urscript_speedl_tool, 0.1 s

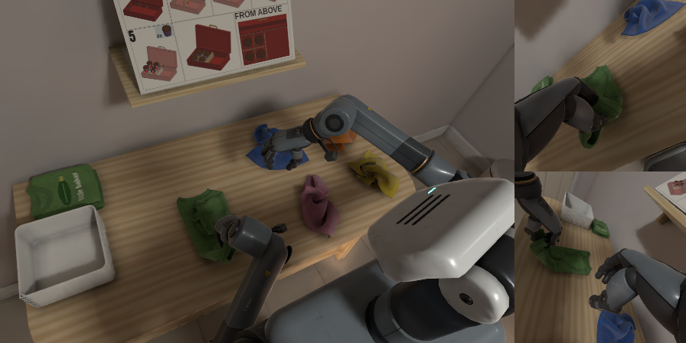R 139 753 567, -1 100 -1, -99 -1 13, 35, tips 17 21 123, 26 72 125, 6 72 125, -15 72 121. L 25 874 382, 7 99 -13, 48 -15 -86, 2, tips 17 -42 121, 25 -61 125, 6 -61 124, -13 -56 121. Base. Camera 1757, 8 81 58, 100 -10 0

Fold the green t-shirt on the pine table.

speedl(in_tool([0.000, 0.000, 0.000, 0.00, 0.00, 0.00]), a=5) # right
rq_move(163) # right
set_thumb([0.000, 0.000, 0.000]) # right
set_index([0.000, 0.000, 0.000]) # right
set_middle([0.000, 0.000, 0.000]) # right
set_ring([0.000, 0.000, 0.000]) # right
speedl(in_tool([0.000, -0.051, -0.028, -0.15, 0.00, -0.01]), a=5) # left
rq_move(255) # left
set_thumb([0.000, 0.000, 0.000]) # left
set_index([0.000, 0.000, 0.000]) # left
set_middle([0.000, 0.000, 0.000]) # left
set_ring([0.000, 0.000, 0.000]) # left
set_base([0.000, 0.000, 0.00])
